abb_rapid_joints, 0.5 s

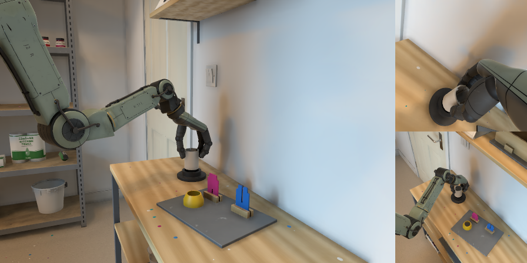R joints -14 15 95 -15 -76 22, 666 116 913, 0 -1 -100, 99 -15 0, 46, tips 20 21 149, 28 86 150, 5 86 150, -16 80 145. Torso joints 730. Camera 68 -763 1201, 57 80 -19, 82 -58 1
MoveAbsJ [-14.3,15.3,94.7,-14.5,-76.0,22.1], vmax, fine, tool0;
g_MoveTo 45.7;
Set_thumb [19.7,21.3,148.7];
Set_index [27.5,86.4,149.7];
Set_middle [5.0,86.0,149.7];
Set_ring [-16.0,80.5,145.4];
Set_torso [730.0];

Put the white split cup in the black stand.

MoveAbsJ [-14.4,15.1,93.8,-14.9,-75.0,21.8], vmax, fine, tool0;
g_MoveTo 31.3;
Set_thumb [20.7,36.3,146.6];
Set_index [27.2,77.8,147.9];
Set_middle [5.0,80.5,148.8];
Set_ring [-16.0,80.4,145.4];
